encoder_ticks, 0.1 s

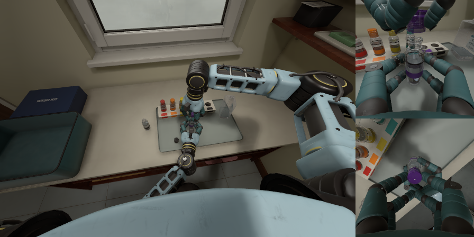R joints 84 41 -89 112 85 -89 -151, 424 -118 155, 0 0 -100, -75 -66 0, 18, tips 19 -17 130, 19 17 130, -19 5 126, -19 -5 126. L joints -9 -7 -53 92 -81 -37 163, 433 -130 74, 94 -30 -19, -30 -95 1, 26, tips 19 21 130, 19 -21 130, -19 -22 130, -19 20 131. Torso joints 696. Base. Head -8 56. Camera 123 -11 604, 55 -8 -83, -14 -99 0
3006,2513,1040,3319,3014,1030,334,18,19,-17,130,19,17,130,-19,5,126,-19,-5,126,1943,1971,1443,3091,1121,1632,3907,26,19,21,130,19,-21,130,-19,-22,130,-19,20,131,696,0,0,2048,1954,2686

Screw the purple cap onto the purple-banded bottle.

2996,2511,1033,3317,3000,1041,325,3,19,5,120,19,-17,111,-19,-16,113,-19,16,113,1943,1972,1443,3091,1121,1633,3907,11,19,7,125,19,3,121,-19,4,119,-19,-4,120,696,0,0,2048,1954,2686
